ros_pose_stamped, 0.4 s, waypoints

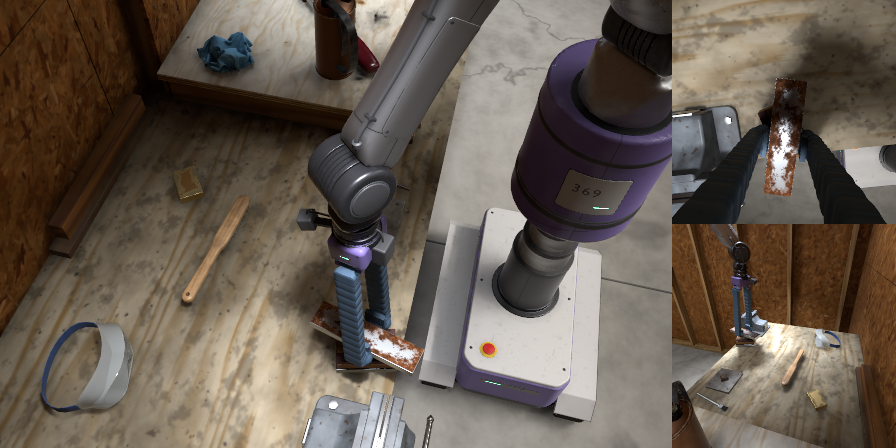R 572 -372 97, 3 9 -100, -97 23 0, 49. Camera 1052 -299 1139, -55 -15 -83, -25 97 0
pose: {position: {x: 0.5718, y: -0.3717, z: 0.0969}, orientation: {x: -0.618, y: 0.785, z: 0.029, w: 0.040}}
gripper: {position: 0.0489}

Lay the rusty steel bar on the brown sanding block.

pose: {position: {x: 0.5715, y: -0.3713, z: 0.0803}, orientation: {x: -0.621, y: 0.782, z: 0.031, w: 0.038}}
gripper: {position: 0.0350}
